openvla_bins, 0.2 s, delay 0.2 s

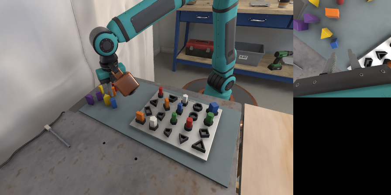R -135 -26 659, 6 76 65, 88 -35 32, 33. Camera 1244, -6 -75 -65

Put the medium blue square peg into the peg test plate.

127 130 130 129 127 126 77
